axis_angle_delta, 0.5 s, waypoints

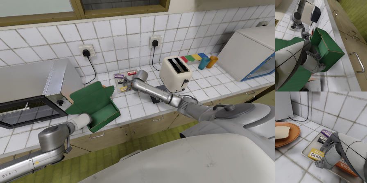R 667 -147 27, -1 37 -93, 100 4 0, 25, tips 14 21 134, 16 76 135, 7 48 71, -11 46 63. L 468 176 63, 48 15 -87, -30 96 0, 0, tips 16 -38 134, 18 -58 135, 7 -49 67, -12 -47 60. Base. Head -23 53. Camera 124 -28 693, 55 -24 -80, -39 -92 0

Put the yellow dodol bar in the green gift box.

right position: -2.4 -0.1 0.0; rotation: 0.58 0.30 -0.76 0.2; gripper: 2.8; thumb: 0.0 -0.1 0.0; index: 0.0 0.2 0.0; middle: 0.0 0.0 0.0; ring: 0.0 0.0 0.0
left position: -0.1 0.1 0.0; rotation: 0.90 -0.07 0.44 0.1; thumb: 0.1 -2.3 -0.9; index: 0.5 2.1 -0.9; middle: 0.0 0.0 0.0; ring: 0.0 0.0 0.0
base: 0.0 0.0 0.0
head: 0.1 0.0
